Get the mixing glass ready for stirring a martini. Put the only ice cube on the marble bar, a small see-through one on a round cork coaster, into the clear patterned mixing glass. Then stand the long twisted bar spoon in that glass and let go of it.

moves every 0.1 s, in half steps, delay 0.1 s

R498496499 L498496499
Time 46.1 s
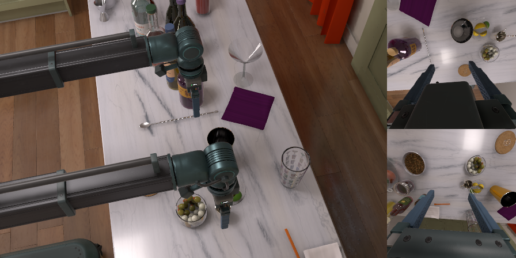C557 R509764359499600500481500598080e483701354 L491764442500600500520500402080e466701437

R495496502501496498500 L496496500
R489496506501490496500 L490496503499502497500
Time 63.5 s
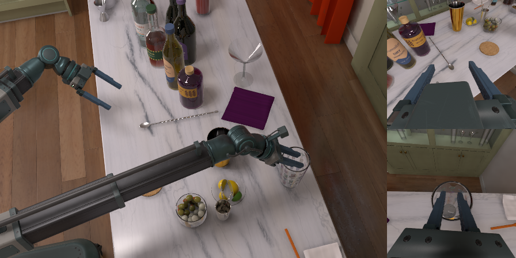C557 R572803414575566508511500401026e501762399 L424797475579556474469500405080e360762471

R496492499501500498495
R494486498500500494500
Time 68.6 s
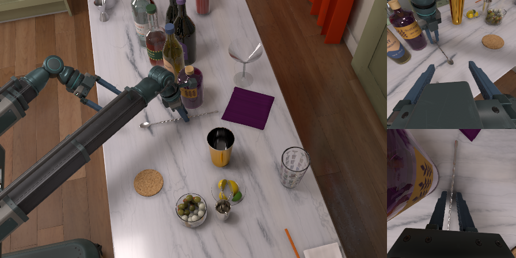C557 R482835479526597504518500402021e448774457 L424809475579556474469500405080e360774471

R499504497 L499504497
R499496497 L499496497
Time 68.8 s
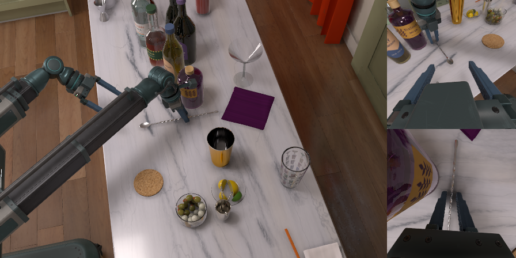C557 R482835479526596505518500402022e449774457 L424810475579556474469500405080e360774471

hold
hold
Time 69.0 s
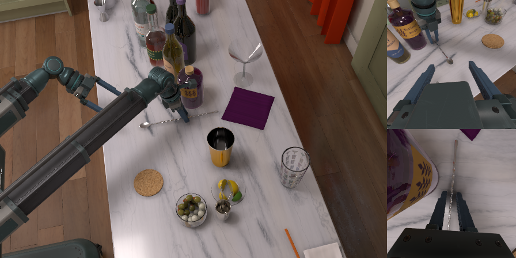C557 R482835479526597505518500402021e448774457 L424809475579556474469500405080e360774471

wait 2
R499496497500500500478
hold
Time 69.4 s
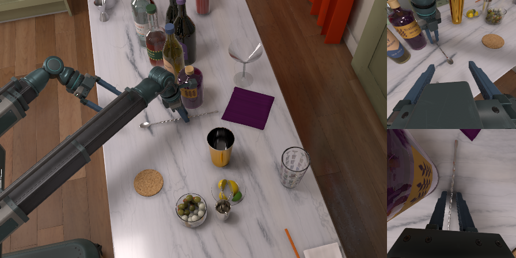C557 R482835479526597504518500402021e449774457 L424809475579556474469500405080e360774471

hold
hold
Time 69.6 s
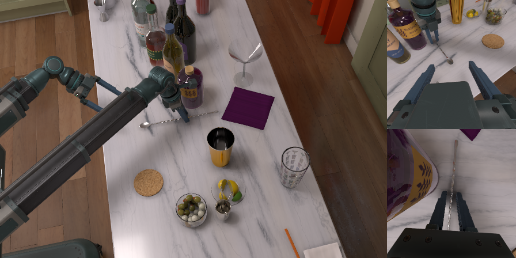C557 R482835479525597504518500402013e449774457 L424809475579556474469500405080e360774471

hold
hold
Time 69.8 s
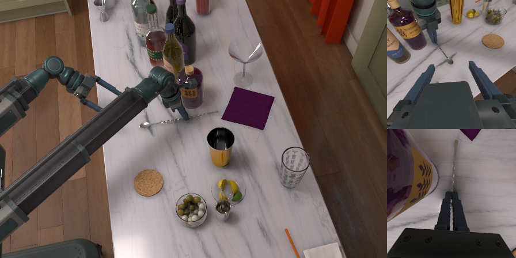C557 R482835479526597504518500402004e449774457 L424809475579556474469500405080e360774471

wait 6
R499494497 L499494497
R499484497e498488499 L499486497e500488500
R497470497e498474499 L497470497e500474500
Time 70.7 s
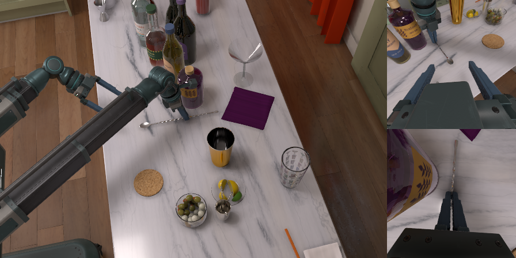C557 R482834479526597504518500402004e449773457 L424809475579556474469500405080e360773471

R497454497e496462499 L497456497e497462501
R497444497e494456498 L497444497e497456501
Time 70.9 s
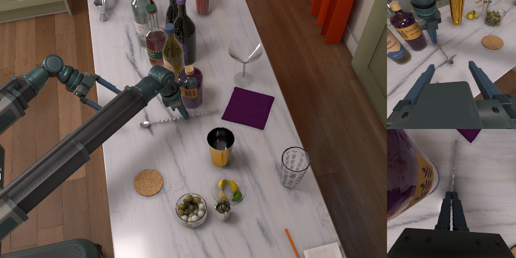C557 R482831479526597504518500402004e448769457 L424805475579556474469500405080e359769471

R499438497e494456500 L499440497e497456503
R499440497e496456500 L498444499e497456501
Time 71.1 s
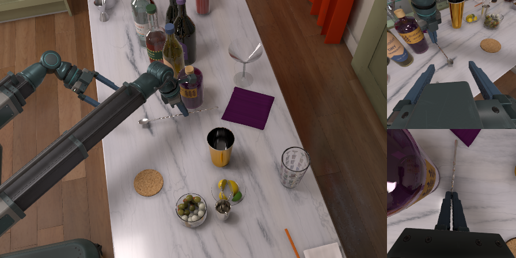C557 R482826479526596505518500402004e448764457 L424800475579555474469500405080e359764471

R499442497e498458499 L498448499e499458502
R499442497e500458500 L499448497e500458500
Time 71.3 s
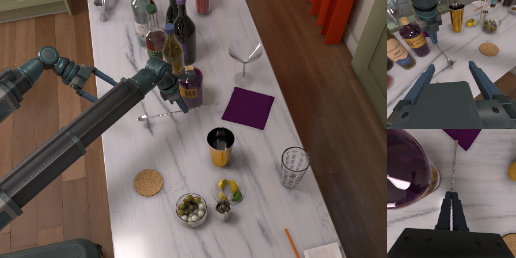C557 R482819479527596505518500402004e448759457 L424793475580554474469500405080e359759471

R499442497e498458499 L500448496e498458499
R499442497e500458500 L497448497e500458500
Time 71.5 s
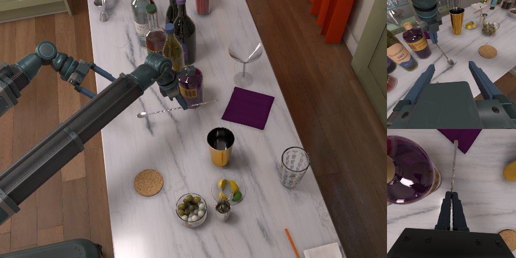C557 R482816479527596505518500402004e448754457 L424789475580554474469500405080e359754471

R499450497e504458501 L497456497e503458499
R497466497e506468500 L497472497e504468500
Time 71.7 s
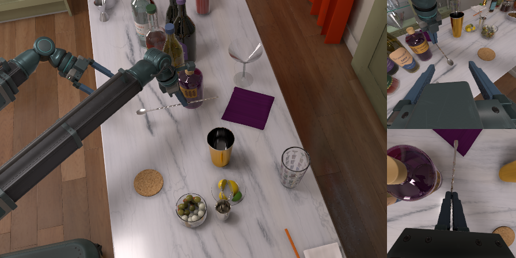C557 R482811479527596505518500402004e448749457 L424785475580555474469500405080e359749471

L499488497
R499496497
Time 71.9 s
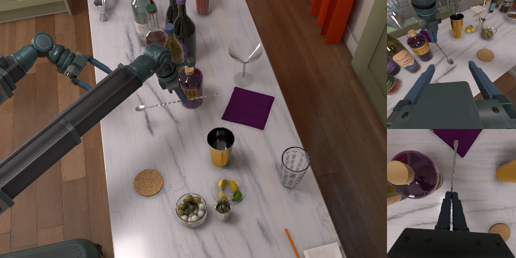C557 R482808479526597504518500402004e449747457 L424782475579556474469500405080e360747471

hold
hold
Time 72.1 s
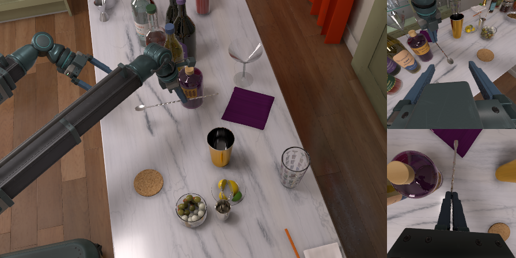C557 R482808479526597504518500402004e449747457 L424783475579556474469500405080e360747471

R499494497499500497500
R499490497499500493500
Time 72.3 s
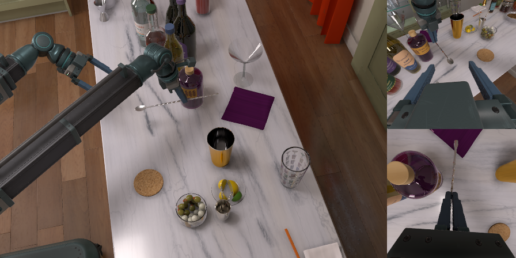C557 R483808479526596504518499402004e448747457 L424783475579556474469500405080e360747471

R497486497497502486500
R497482497495502481500
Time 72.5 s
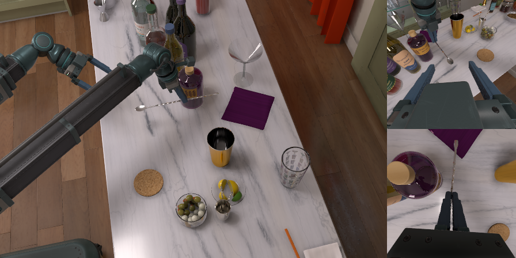C557 R483807479530595503518498402004e445747457 L424783475579556474469500405080e360747471

R498474495493502474500
R499466493492502467500
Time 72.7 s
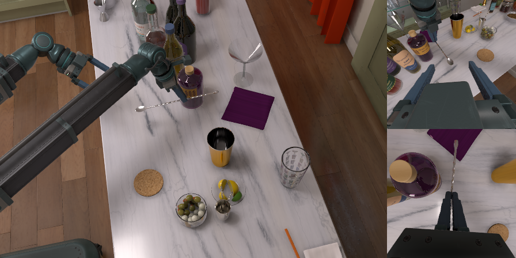C557 R483806479537593501517494402004e440747459 L424782475579556474469500405080e360747471

R500458489491502464500
R500454489493502465500
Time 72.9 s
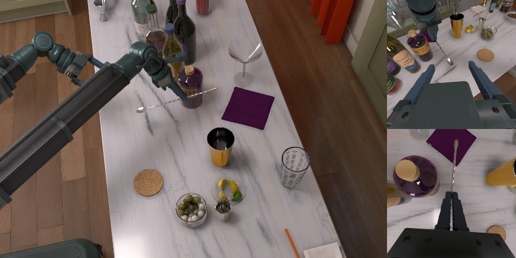C557 R483802478549587497515489402004e434747459 L424782475579556474469500405080e360747471

R502450486493504465500
R500444483491504464500
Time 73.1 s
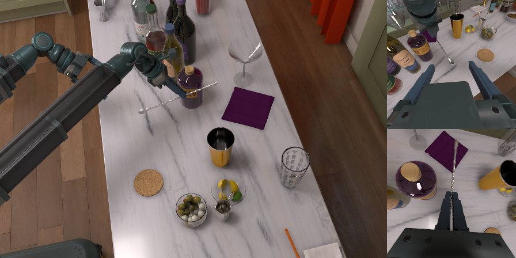C557 R483797477560579495512484402004e428747460 L424782475579556474469500405080e360747471

R501438481493502463500
R502434479493502463500
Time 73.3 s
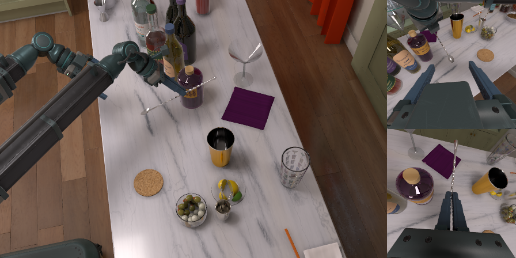C557 R483790475573567491507479403004e422747459 L424782475579556474469500405080e360747471

R503432475493502463500
R506428474495502464500
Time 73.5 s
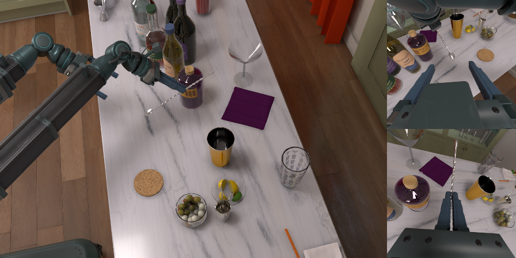C557 R484783472582556489503475403004e418747458 L424782475579556474469500405080e360747471

R506426468496502462500
R509424461498500462500
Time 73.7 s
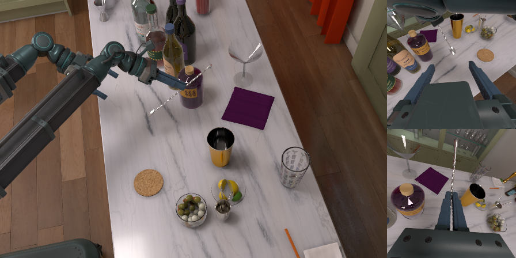C557 R485777470587547487500474403004e415747456 L424782475579556474469500405080e360747471

R519424447502498464500
R533428435505498467500
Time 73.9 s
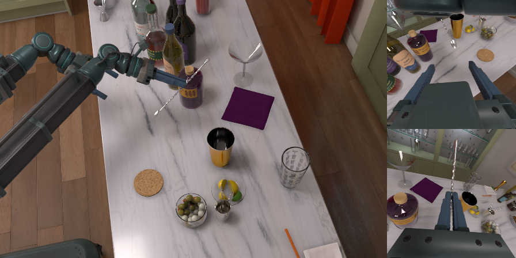C557 R487767464594532488496474403004e413747450 L424782475579556474469500405080e360747471

R553442433504498474500
R573454437506496479500
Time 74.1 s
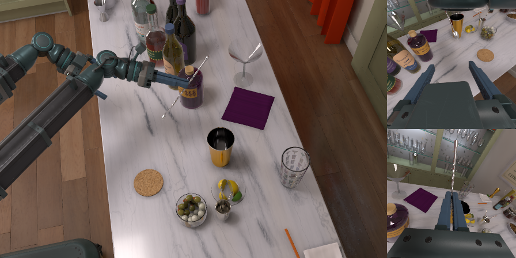C557 R491762458596524489495476403004e416747443 L424782475579556474469500405080e360747471

R586464442507496483500
R589470445505496487500
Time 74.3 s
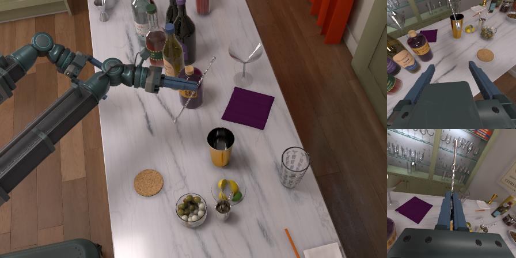C557 R500758452598517491495479402004e424747436 L424782475579556474469500405080e360747471

R590476448506496490500
R589480450506496491500
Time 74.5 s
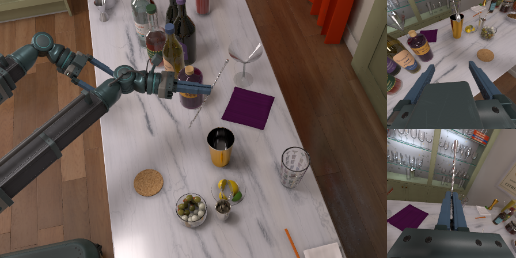C557 R513755445599512493495482402004e432747431 L424782475579556474469500405080e360747471

R591482451505496493500
R593484451507496494500
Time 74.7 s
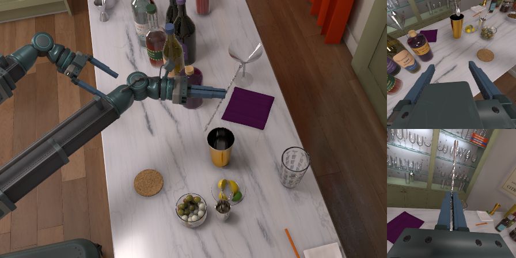C557 R521754441599510494496483401004e442747426 L424782475579556474469500405080e360747471

R592486453509496495500
R592488453508494497500
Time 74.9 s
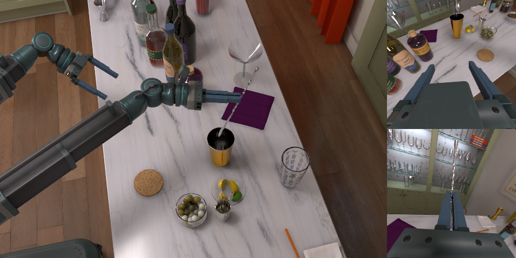C557 R534753435600508497498487401004e451747421 L424782475579556474469500405080e360747471

R592490453507494499500
R592492453507494499500
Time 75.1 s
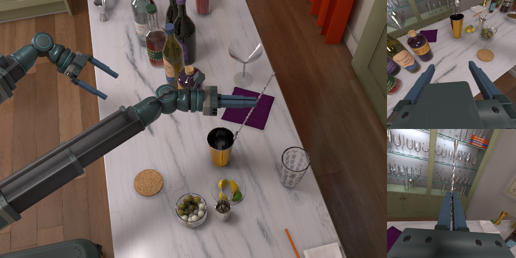C557 R542752431600507499499489401004e461747415 L424782475579556474469500405080e360747471

R592494453507494499500
R592494453509494499500
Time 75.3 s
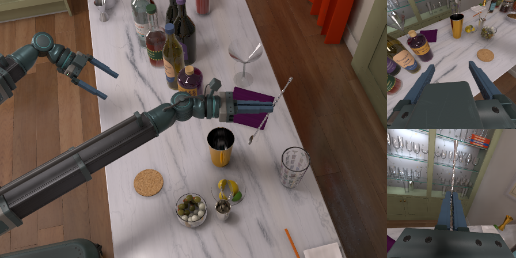C557 R553752426600507501502492400004e471747410 L424782475579556474469500405080e360747471

R587494455509494499500
R577496460506494500500
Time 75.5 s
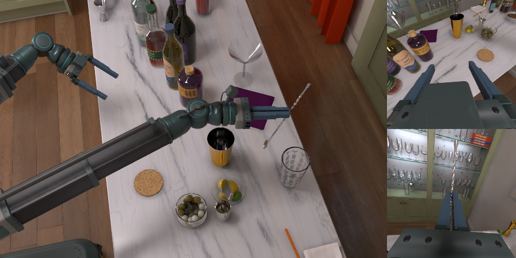C557 R563752421600507503504495400004e480747405 L424782475579556474469500405080e359747471

R562496469506496500500
R547496476506496500500
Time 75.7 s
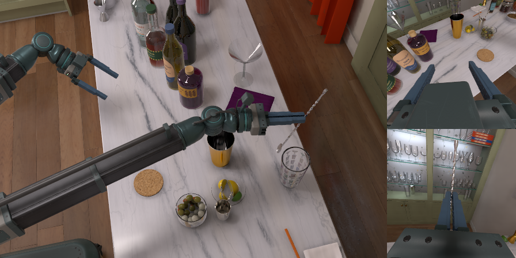C557 R572752417600507506506497400004e487747401 L424782475579556474469500405080e359747471

R532496480
R518496488
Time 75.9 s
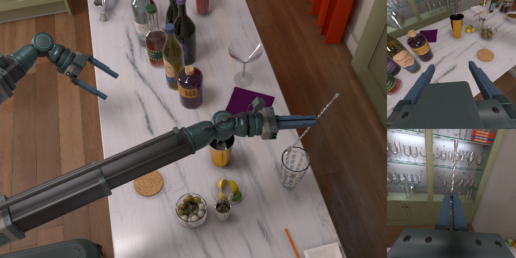C557 R577752415600507507507500400004e491747399 L424782475579556474469500405080e359747471

R507496494
hold
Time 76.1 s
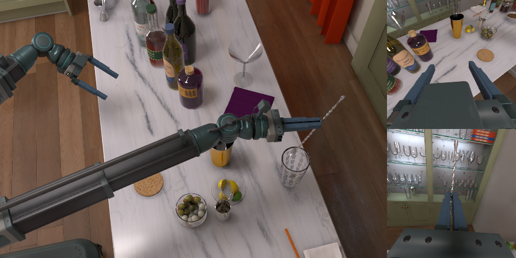C557 R578752414600507507507499400004e492747399 L424782475579556474469500405080e359747471

hold
hold
R498502499e501506498 L499504497e500506500
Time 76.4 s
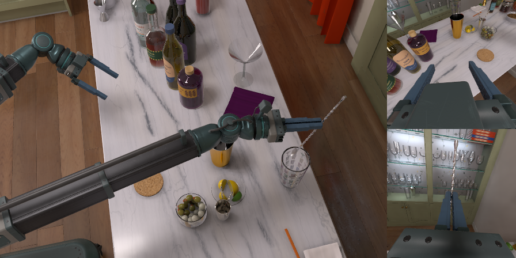C557 R578752414600507507507499400004e492747399 L424782475579556474469500405080e359747471

R498514499e501518498 L499514497e500518500
R499528497e501530498 L498528499e500530500
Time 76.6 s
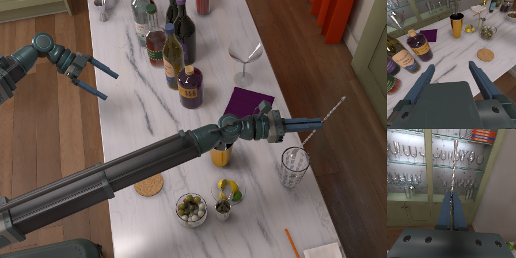C557 R579755414599507507507499400004e492749399 L424785475579556474469500405080e360749471

R497540497e501540498 L498540499e502540501
R497548497e501544498 L499550497e504544500
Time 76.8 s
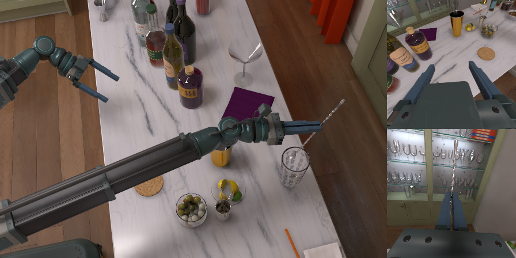C557 R578758414599507507507499400004e492753398 L424789475579556474469500405080e360753471

R498552499e501544498 L497554497e505544498
R498550499501500498500e503542499 L496550499e503542499
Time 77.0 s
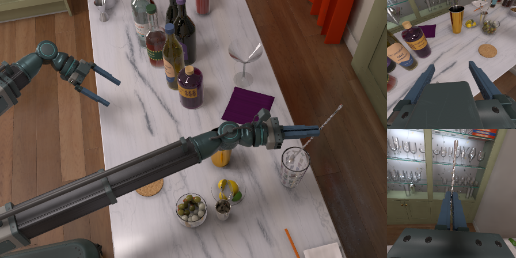C557 R579766414599509507507500400004e492759399 L424796475578557475469500405080e360759471

R496544499e501542498 L498546499e502542501
R497544497e501542498 L498546499e502542501
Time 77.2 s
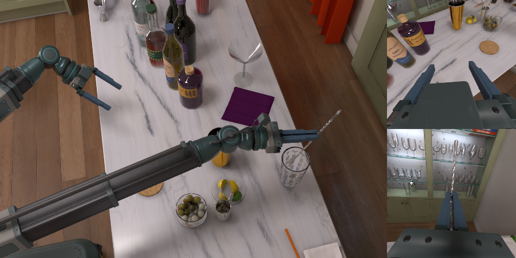C557 R578771414599509507507500400004e492764399 L424801475578557475469500405080e360764471

R499544497e503542499 L499544497e502542501
R499544497e503542499 L499546497e502542501
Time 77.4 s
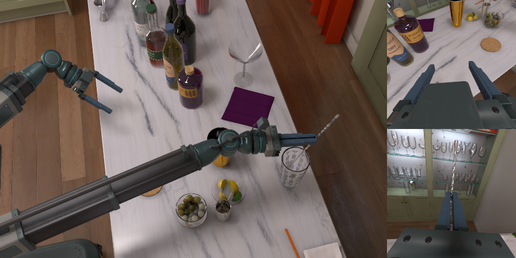C557 R578776414599509507507500400004e492769398 L424806475578557474469500405080e360769471

R498544499e501542498 L498546499e502542501
R498544499e501542498 L498546499e502542501
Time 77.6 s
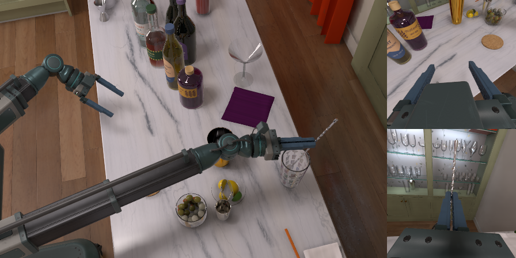C557 R578781414599509507507500400004e492774398 L424811475578557475469500405080e360774471

R498542499e501542498 L496544499e500542500
R497542497e501542498 L497544497e500542500
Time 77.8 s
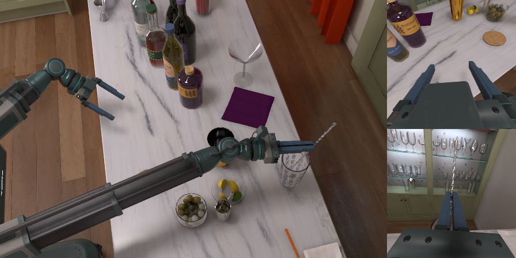C557 R578786414599509507507500400004e492779399 L424816475578557474469500405080e360779471

R497538497e501542498 L499540497e500542500
R499526497e501538498 L498528499e497538501
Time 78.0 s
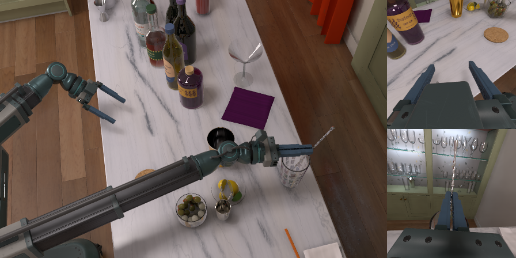C557 R578790414599508507507500400004e492784398 L424820475578556474469500405080e360784471

R498512499e501522498 L498514499e499522502
hold
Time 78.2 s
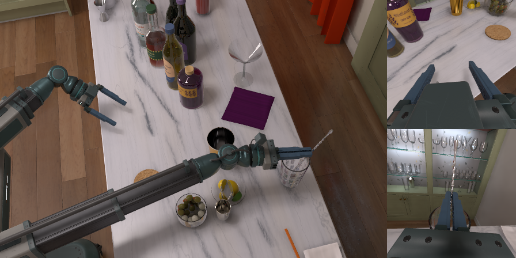C557 R578791414599507507507500400004e492786398 L424822475579556474469500405080e359786471

hold
hold
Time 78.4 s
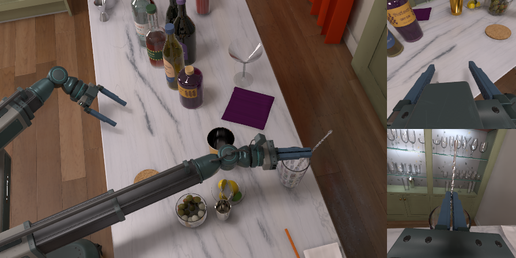C557 R578791414599507507507500400004e492786398 L424822475579556474469500405080e359786471

hold
R499496497500500500516
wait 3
